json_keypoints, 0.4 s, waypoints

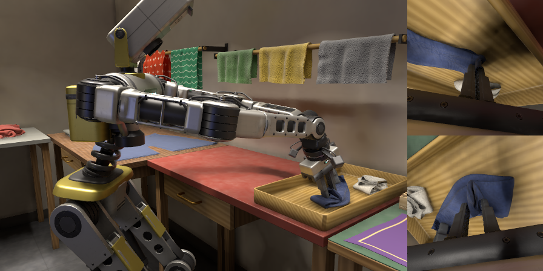R 630 -13 798, 32 25 -92, -72 -56 -40, 22. L 676 106 795, 45 -12 -88, 26 97 0, 3. Base. Camera 429 -950 1130, -16 97 -18, 99 16 -2
{"right": {"points": [592.3, -42.4, 908.0, 645.5, -1.1, 806.5, 615.4, -24.5, 789.8]}, "left": {"points": [622.3, 120.2, 900.8, 679.4, 116.9, 794.7, 673.3, 94.3, 794.7]}, "base": [0.0, 0.0, 0.000]}

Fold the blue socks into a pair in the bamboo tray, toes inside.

{"right": {"points": [599.8, -36.5, 919.2, 653.0, 4.8, 817.8, 623.0, -18.6, 801.0]}, "left": {"points": [622.3, 120.2, 900.8, 679.2, 116.2, 794.7, 673.6, 95.2, 794.6]}, "base": [0.1, 0.0, 0.000]}
